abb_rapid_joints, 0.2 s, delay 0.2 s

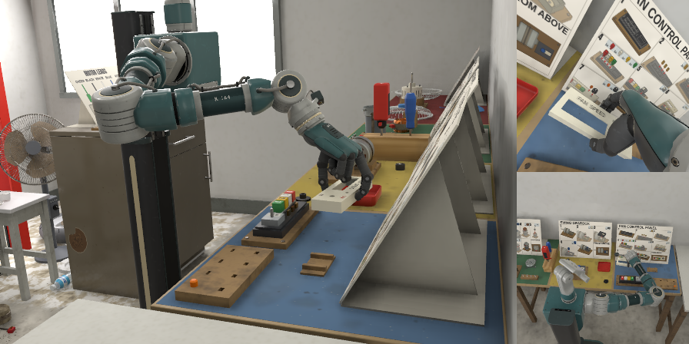R joints 54 68 -54 103 54 -65 42, 576 -328 79, 0 1 -100, 99 -13 0, 53, tips 15 12 125, 24 80 125, 7 80 125, -10 41 57, -22 41 52. Torso joints 630. Camera 824 -1332 383, -38 89 -24, 92 38 -6
MoveAbsJ [53.6,67.8,-54.0,103.1,53.7,-65.3,42.4], vmax, fine, tool0;
g_MoveTo 53.1;
Set_thumb [15.0,11.6,124.5];
Set_index [24.0,79.6,125.5];
Set_middle [6.5,79.7,125.2];
Set_ring [-9.6,41.1,57.0];
Set_little [-21.6,40.6,51.6];
Set_torso [630.5];

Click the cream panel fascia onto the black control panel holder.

MoveAbsJ [62.5,73.8,-50.4,109.1,64.7,-74.7,37.2], vmax, fine, tool0;
g_MoveTo 38.4;
Set_thumb [16.9,41.3,118.5];
Set_index [22.7,64.1,123.3];
Set_middle [5.4,64.1,121.1];
Set_ring [-10.6,42.0,56.2];
Set_little [-21.4,41.1,51.1];
